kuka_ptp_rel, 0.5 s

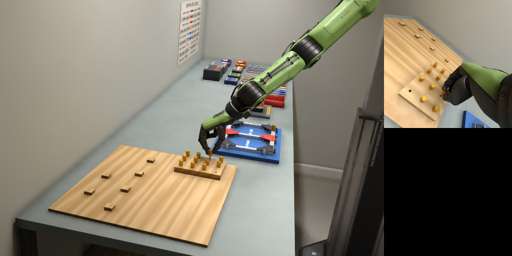R joints 18 37 46 -55 73, 439 -610 64, 0 0 -100, 14 -99 0, 3, tips 14 37 124, 25 55 126, 6 55 125, -10 41 59. Torso joints 923. Base. Camera 1591 -343 592, -90 -26 -36, -31 95 7

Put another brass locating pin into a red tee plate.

PTP_REL {A1 -13.37, A2 3.00, A3 25.79, A4 -20.89, A5 14.79}
GRIP(0.0)
SET_thumb({thumb_x 0.4, thumb_y 2.1, thumb_z -0.3})
SET_index({index_x -0.2, index_y -1.0, index_z 0.0})
SET_middle({middle_x 0.1, middle_y -1.2, middle_z -0.2})
SET_ring({ring_x 0.0, ring_y 1.6, ring_z -1.8})
